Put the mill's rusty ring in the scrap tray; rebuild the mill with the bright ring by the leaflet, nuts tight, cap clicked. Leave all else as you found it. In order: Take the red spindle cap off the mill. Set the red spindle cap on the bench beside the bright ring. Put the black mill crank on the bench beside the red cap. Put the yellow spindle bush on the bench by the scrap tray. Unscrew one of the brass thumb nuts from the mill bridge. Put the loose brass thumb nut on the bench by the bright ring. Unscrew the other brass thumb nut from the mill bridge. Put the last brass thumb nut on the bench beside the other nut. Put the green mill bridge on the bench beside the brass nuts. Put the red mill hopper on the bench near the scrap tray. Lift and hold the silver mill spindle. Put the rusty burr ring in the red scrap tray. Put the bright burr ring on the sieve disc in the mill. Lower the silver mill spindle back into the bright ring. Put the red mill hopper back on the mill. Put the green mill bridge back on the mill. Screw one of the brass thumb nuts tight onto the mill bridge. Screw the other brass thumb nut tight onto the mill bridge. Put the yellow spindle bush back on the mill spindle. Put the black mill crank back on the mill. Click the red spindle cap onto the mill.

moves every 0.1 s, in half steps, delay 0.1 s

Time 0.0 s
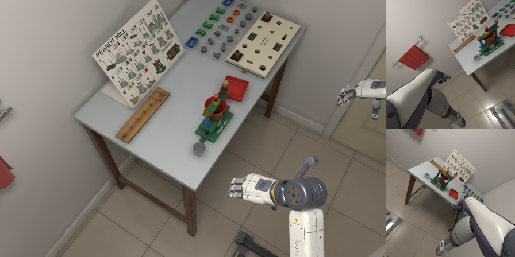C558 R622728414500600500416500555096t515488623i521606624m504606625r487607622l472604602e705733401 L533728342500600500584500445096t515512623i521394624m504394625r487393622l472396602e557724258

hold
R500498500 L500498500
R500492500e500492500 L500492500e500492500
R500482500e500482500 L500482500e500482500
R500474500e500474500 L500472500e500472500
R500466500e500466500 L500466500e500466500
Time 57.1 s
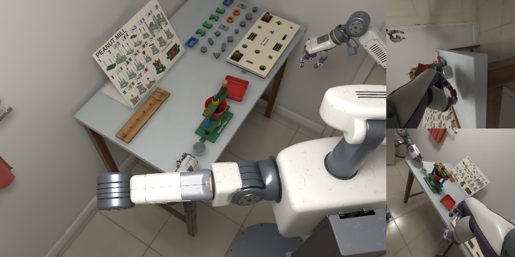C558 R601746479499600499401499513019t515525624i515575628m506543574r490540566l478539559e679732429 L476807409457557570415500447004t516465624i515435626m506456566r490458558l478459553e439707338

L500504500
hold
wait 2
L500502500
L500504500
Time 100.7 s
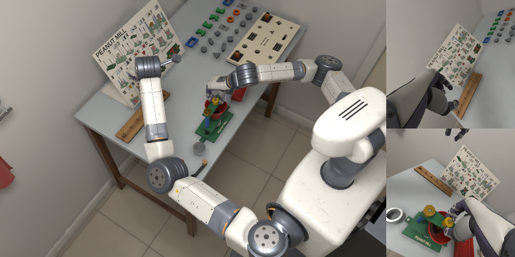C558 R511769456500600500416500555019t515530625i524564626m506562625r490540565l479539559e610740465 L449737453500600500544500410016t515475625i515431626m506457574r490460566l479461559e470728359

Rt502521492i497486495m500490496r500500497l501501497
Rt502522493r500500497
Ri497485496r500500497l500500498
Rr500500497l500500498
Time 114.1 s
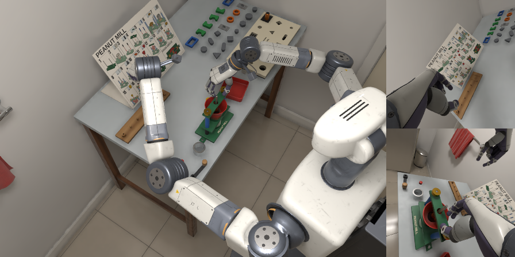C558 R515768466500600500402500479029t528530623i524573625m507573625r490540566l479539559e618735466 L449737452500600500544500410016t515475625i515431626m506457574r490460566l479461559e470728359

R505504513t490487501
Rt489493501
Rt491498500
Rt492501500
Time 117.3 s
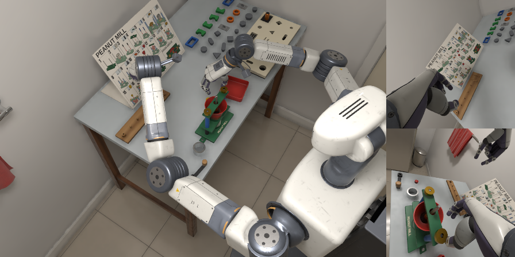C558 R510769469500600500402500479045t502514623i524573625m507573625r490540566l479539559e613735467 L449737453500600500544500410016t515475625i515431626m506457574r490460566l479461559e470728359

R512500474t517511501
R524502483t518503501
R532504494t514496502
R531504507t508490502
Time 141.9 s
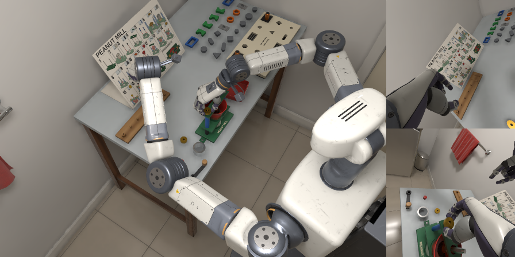C558 R503768443500600500402500480022t515529624i523565625m506566624r490540560l479540554e606715469 L449737452500600500544500410016t515475625i515431626m506457574r490460566l479461559e470728359

R500500500500494500500
R500500500500482500500
R500498500500468500500r499501499l500501499
R500496500500454500500
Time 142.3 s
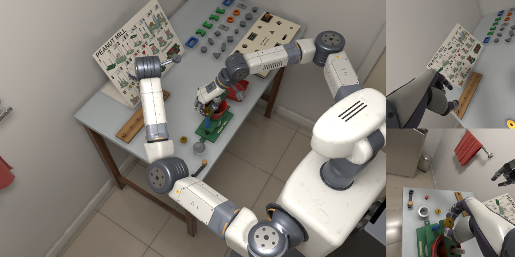C558 R503768443500600500404500472022t515529624i523565625m505566625r490541557l479541552e606715469 L449737452500600500544500410016t515475625i515431626m506457574r490460566l479461559e470728359

R498496500500444500500
R498496500500442500500t502527490r500501499
R500498500500448500500e468508495
R500498500500458500500
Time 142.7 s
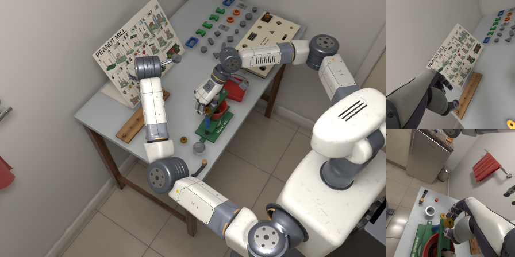C558 R503767443500600500422500438022t515529624i523565624m505566625r490542556l478541552e601719469 L449737452500600500544500410016t515475625i515431626m506457574r490460566l479461559e470728359

R500498500500474500500
R500498500500488500500
hold
hold
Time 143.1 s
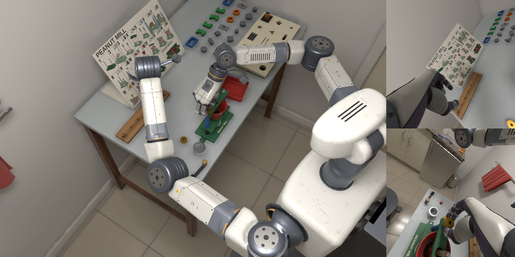C558 R503766443500600500433500426022t515529624i523565624m505566625r490543556l478541551e598720468 L449737452500600500544500410016t515475625i515431626m506457574r490460566l479461559e470728359

hold
R498484500500504500500t500524492i499488497m500488495l500500499e502482500
R495468497500510500500t500521493i499490497m501489496
R479464492502518500500t500519494i499491498m501490496
R461478484500524500500t501518495i499492498m500491497
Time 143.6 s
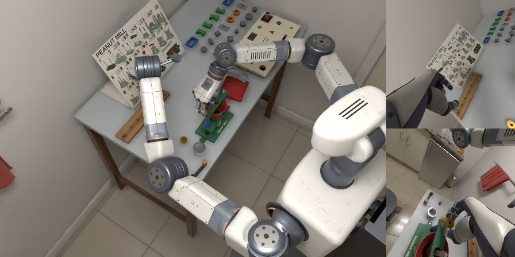C558 R502763443500600499431500428022t514528624i524565625m506566625r490543556l478542551e598717468 L449737453500600500544500410016t515475625i515431626m506457574r490460566l479461559e470728359

R439494477500530500500t502517495i499493498
R432516474500534500500
R428532471500538500500t502516495m500491496
R432542474500538502500e450498483
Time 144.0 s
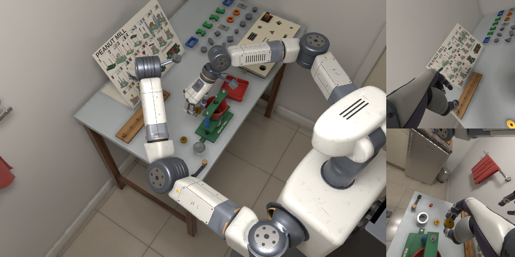C558 R491762439500600500418500443023t513528624i524565625m506566625r490543556l478541551e590715466 L449737452500600500544500410016t515475625i515431626m506457574r490460566l479461559e470728359

R436546474500538502500t502515496e446496483
R438552475502538500500
R440558475502538500500i499494498m499492497
R441556479502538502500
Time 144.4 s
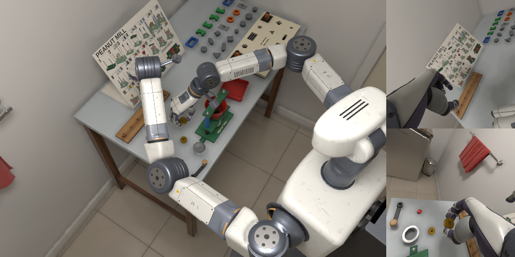C558 R478772433501600500405500468023t514527624i524565625m507566625r490543556l478541551e579715462 L449738452500600500544500410016t515475625i515431626m506457574r490460566l479461559e470728359

R447562479500538502500
R451564480500538500500t502515496
R455570482500538500500
R459574483500538500500
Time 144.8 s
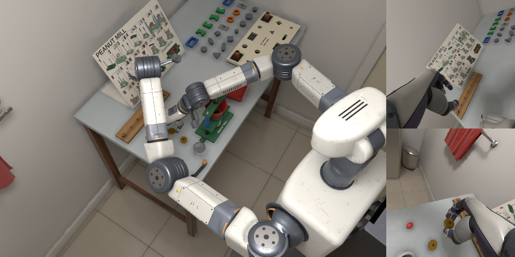C558 R466784429500600500400500494023t514528624i524565625m506566625r490543556l478541551e567718456 L449737452500600500544500410016t515475625i515431626m506457574r490460566l479461559e470728359

R466578487502538500500
R473578490502536500500e463540460
R485570495500530500500
R495554497500522500500
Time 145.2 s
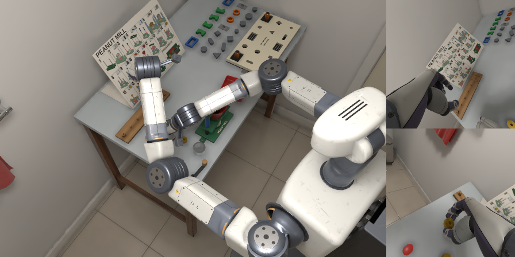C558 R459800426500600500402500521023t514528624i524565625m506566625r490543556l478541551e558727448 L449737453500600500544500410016t515475625i515431626m506457574r490460566l479461559e470728359

R500540498500514500500
R500526500
hold
R500504502
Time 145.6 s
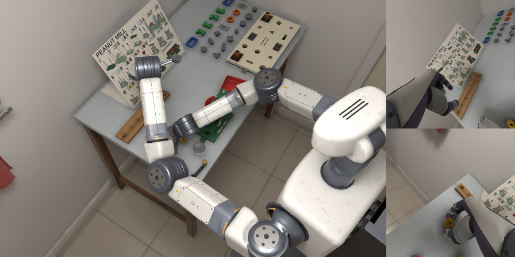C558 R458809425500600499405500532023t514528624i524565625m506566625r490543556l478541551e556733444 L449737452500600500544500410016t515475625i515431626m506457574r490460566l479461559e470728359

hold
hold
hold
R500498500t501508498i499497499m500496499
Rt499500500i500499500m500499500
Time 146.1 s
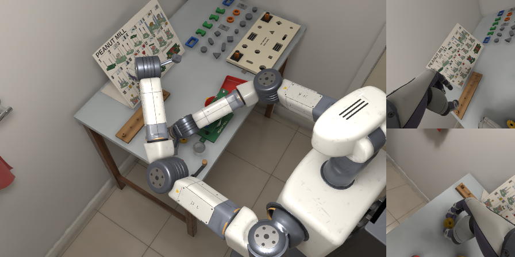C558 R458809426500600500405500532023t514527624i524565625m506566625r490543556l478541551e556733444 L449737452500600500544500410016t515475625i515431626m506457574r490460566l479461559e470728359

R500498500t500498500i500502500m500502500
R500494500t500496500i500504500m500504500
R502472500t501495500i500507500m500506500r500499502l500499501
R505448503t501498500i500503500m500502500r500498503
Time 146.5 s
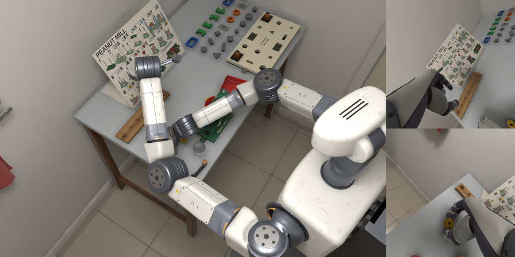C558 R458808426500600500405500532030t514524624i524568625m506569625r490543556l478541551e556733444 L449737452500600500544500410016t515475625i515431626m506457574r490460566l479461559e470728359

R518422512500504500500t501493500i500508500m500507500r500498506l501498505e518450530
R533408519500508500500r500499504l501499504e529438539
R548400526500508500500l501499506
R555402530500508500500r500500502
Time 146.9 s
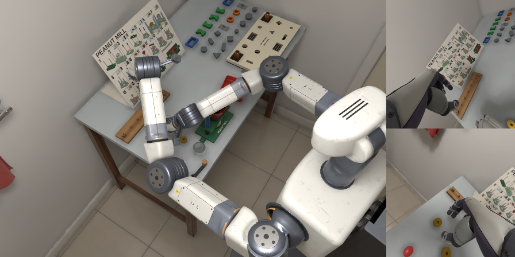C558 R462791428500600500406500535045t515517624i524577625m506577625r490540562l478539555e560724450 L449737452500600500544500410016t515475625i515431626m506457574r490460566l479461559e470728359

R559408533500508500500r500500502l500500503
R560408535500508498500r500500502e559442539 Le500500502
R562410535500508498500r500500502e561440533
R566414536498508498500r500500502
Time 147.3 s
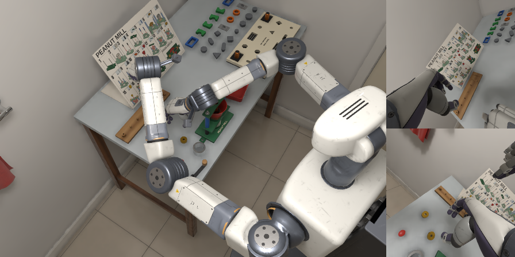C558 R475772435499600500408499540047t515516624i524578625m506577625r490540564l478539559e572712459 L449737453500600500544500410016t515475625i515431626m506457574r490460566l479461559e470728359

R571418541498508500500
R575422544500508500500
R578432545500508498500
R582440546500508498500e586468518
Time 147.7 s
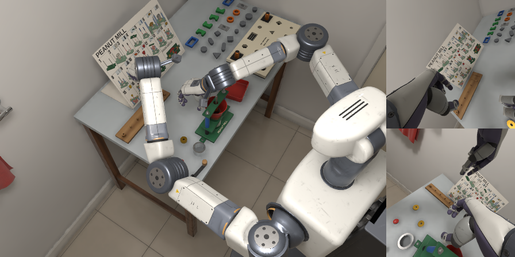C558 R490755444499600500411499546047t515516624i524578625m506577625r490540566l478539559e587703465 L449737452500600500544500410016t515475625i515431626m506457574r490460566l479461559e470728359

R582466548498508498500e589484516
R578496547498508500500e583496511
R566540538500508500500e568518508
R546572526500508500500
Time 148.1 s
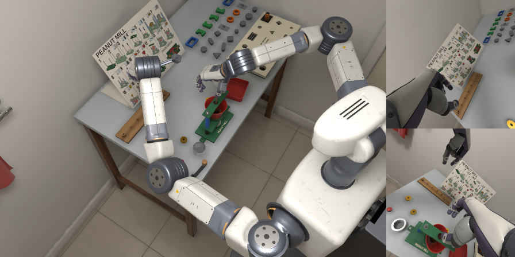C558 R506750453499600500414499551047t515516624i524578625m506577625r490540566l478539559e605700468 L449737452500600500544500410016t515475625i515431626m506457574r490460566l479461559e470728359

R523588515500506498500
R511588508500506498500
R504570501
R502548498
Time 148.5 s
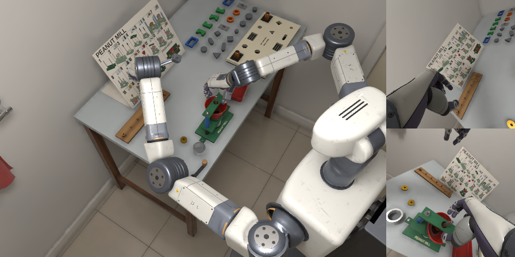C558 R511768456500600500416500555047t515516624i524578625m506577625r490540566l478539559e611708469 L449737452500600500544500410016t515475625i515431626m506457574r490460566l479461559e470728359

R500522500
R500508500
hold
Rt500506500i500495500m500495500
Rt500512500i500489500m500488500
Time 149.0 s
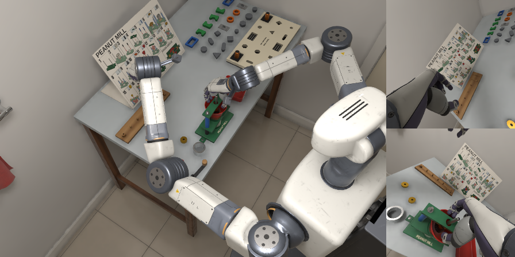C558 R511772456500600500416500555047t515516624i524578625m506577625r490540566l478539559e610711470 L449737452500600500544500410016t515475625i515431626m506457574r490460566l479461559e470728359

Rt500511500i500489500m500488500
Rt500501500i500501500m501500500
Rt500502499i499501500m500500499r500500499
Rt501509497i499498499m500497498r500500497l501500497
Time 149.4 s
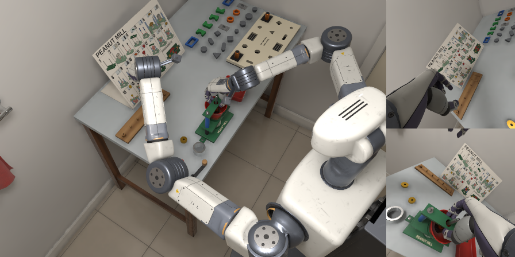C558 R511772456500600500416500555030t515524624i524570625m506569626r490540566l478539559e610711470 L449737453500600500544500410016t515475625i515431626m506457574r490460566l479461559e470728359

Rt501515497i499492499m500492498
Rt501513497r500500497
Rm499491498r500500497l501501498
Rt501513497i499493498m499491497l501501498
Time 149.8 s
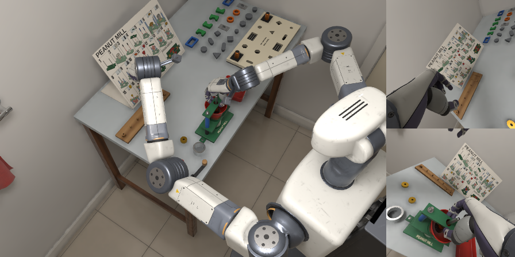C558 R511772456500600500416500555028t515527624i523569625m507569625r490540562l479539556e610711470 L449737452500600500544500410016t515475625i515431626m506457574r490460566l479461559e470728359

Rr500500497l500500498
Rm500492497l500500498
Rr500501497l500500498
R500488500
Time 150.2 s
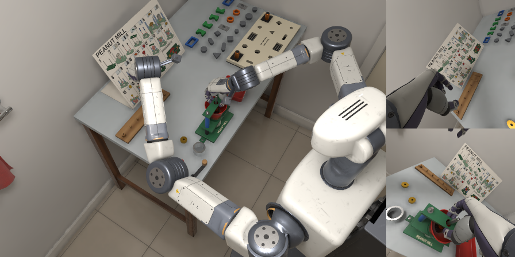C558 R511772456500600500416500555027t515526624i523569625m506569625r490540559l479540553e610711470 L449737452500600500544500410016t515475625i515431626m506457574r490460566l479461559e470728359

R500472500i500494499l500501498
R500460500e502474498
R500454500r499501499l500501499
R500454500
